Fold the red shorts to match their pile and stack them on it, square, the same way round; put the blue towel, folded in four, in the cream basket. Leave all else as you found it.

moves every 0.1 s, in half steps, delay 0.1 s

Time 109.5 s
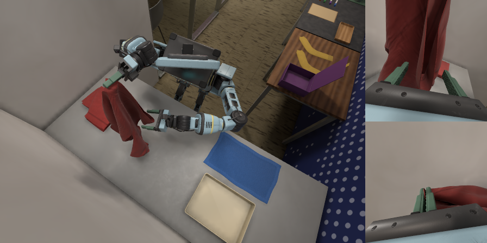C565 R432624342437500422462587531004e431668436 L455706348405523519519500598081e582708349

hold
hold
L500500500500500500478
hold
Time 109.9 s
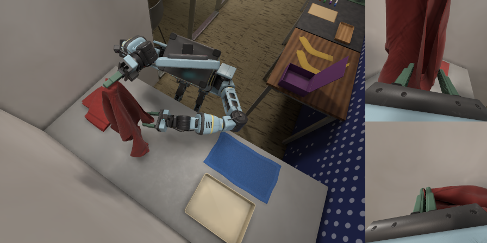C565 R432624342437500422462587531004e431668436 L455706348405523519519500598053e582708349

hold
hold
L500500500500500500478
hold
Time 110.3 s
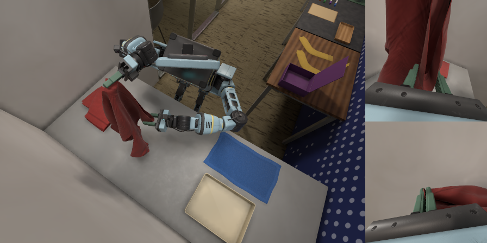C565 R432624342437500422462587531004e431668436 L455706348405523519519500598031e582708349

hold
hold
L501500501500500500492
L501500501500500500492
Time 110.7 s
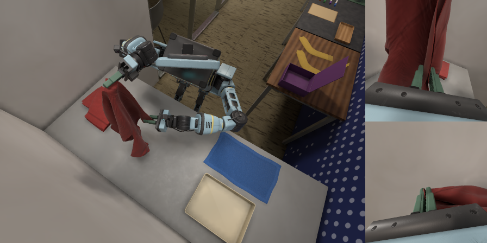C565 R432624342437500422462587531004e431668436 L455706348405523519519500598009e582709349

L500498500500500500495
hold
L500500500
hold
hold
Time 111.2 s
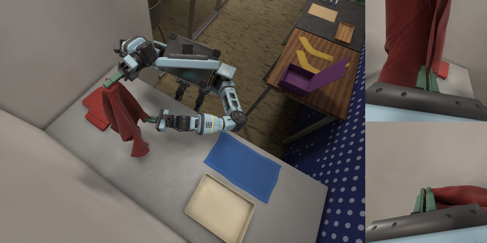C565 R432624342437500422462587531004e431668436 L455706348405523519520500598003e582708349

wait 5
L503498497499498499500
R497500500499500499500 L506496494
R496500501497500497500 L508492491496498499500
R494500500497502494500 L511492489493496496500
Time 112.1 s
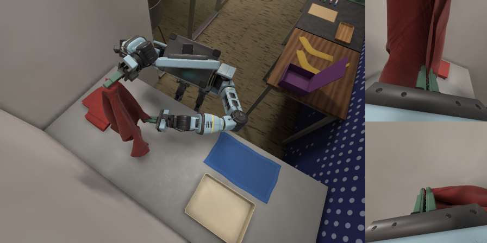C565 R432624342437500422463588530003e430668436 L456706347405524518519501598003e582708349

R494502500497502494500 L514490486491494494500
R494502500496500493500 L518488481491494492500
R492504500494500492500 L522484477490494490500
R489504500493502490500 L524480473487492490500
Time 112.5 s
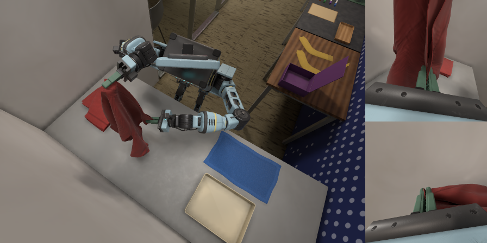C565 R430624342437501423467590529004e430668436 L459704344405528514516505599003e585704350

R487504499491502489500 L528478469486490489500
R487506499493502487500 L532476464483490486500e517456517
R486508500491502486500 L533472463481488485500
R484508499490504485500 L535470461480488486500
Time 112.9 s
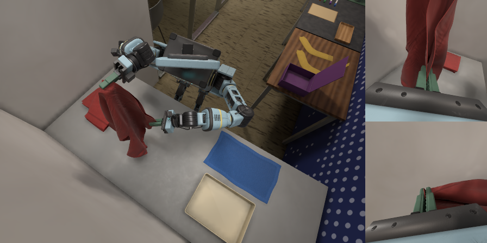C565 R428625342436502423475594524003e429669436 L465699337407537504511515598003e588697352

R486510497490504485500 L533470460480488486500
R489510494490502485500 L533470460480486483500e504482510
R487510496490502485500 L532468461480486483500e497488506
R487510496491502483500 L531468463480488483500e496490504
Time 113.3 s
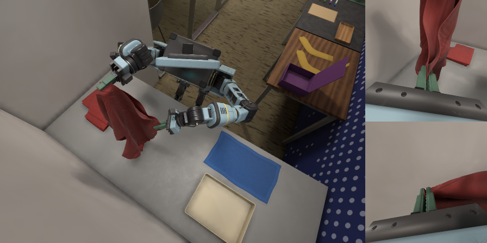C565 R425628341434504425486597518003e428671435 L472693329413547490504528596003e590690355

R490510496491502483500 L529468464480488486500e493486504
R491510494490502485500 L526468464480486486500e490486504
R493512493491504486500 L525468466479488485500e487488504
R493512493493502487500 L524466467479488485500e484488504
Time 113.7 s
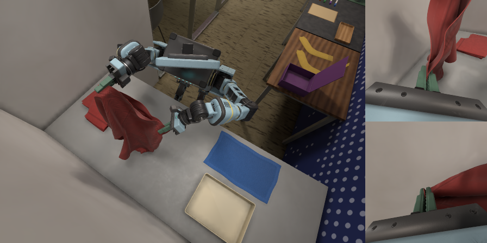C565 R422630340434507425498599511004e427673434 L479686321420555475500541591003e589688356

R496512493498502490500 L522466466477490486500e486492503
R496512493503500494500 L519464469476492488500e484494502
R497514492506500497500 L519466469476492488500e487496502
R494516492506500497500 L519466469476492488500e487498502
